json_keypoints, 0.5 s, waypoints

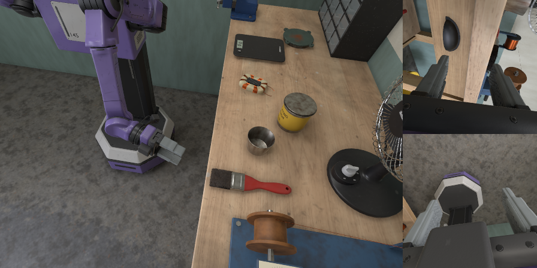R 480 -201 1027, 0 0 -100, 0 -100 0, 94. L 530 433 855, 25 94 -24, 8 22 97, 61. Camera 886 531 1476, -59 -5 -81, -15 99 5
{"right": {"points": [480.3, -200.9, 1147.4, 480.4, -143.7, 1027.5, 480.4, -257.7, 1027.3]}, "left": {"points": [500.8, 320.4, 883.8, 533.7, 442.2, 895.0, 527.1, 424.1, 815.9]}}

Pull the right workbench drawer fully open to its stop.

{"right": {"points": [480.1, -199.8, 1147.7, 480.2, -142.6, 1027.8, 480.2, -256.6, 1027.6]}, "left": {"points": [468.5, 352.9, 716.7, 508.6, 452.3, 783.1, 506.9, 472.7, 708.4]}}
